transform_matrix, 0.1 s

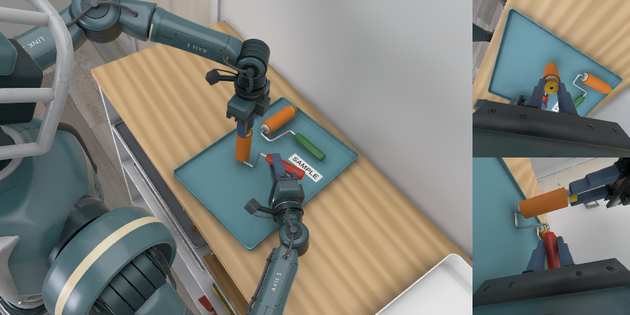R 519 -177 78, 67 74 -6, 7 1 100, 24. L 510 -86 146, 1 0 -100, 99 16 1, 26. Base. Camera -28 -450 908, 48 34 -81, 64 -76 6
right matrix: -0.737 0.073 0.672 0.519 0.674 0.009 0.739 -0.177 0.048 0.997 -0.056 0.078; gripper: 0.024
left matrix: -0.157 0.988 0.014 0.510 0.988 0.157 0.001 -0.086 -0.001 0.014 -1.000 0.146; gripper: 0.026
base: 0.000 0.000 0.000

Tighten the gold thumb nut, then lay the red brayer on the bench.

right matrix: -0.737 0.073 0.672 0.518 0.674 0.010 0.739 -0.177 0.047 0.997 -0.057 0.078; gripper: 0.001
left matrix: 0.317 0.948 0.016 0.510 0.948 -0.317 0.002 -0.085 0.007 0.014 -1.000 0.146; gripper: 0.021
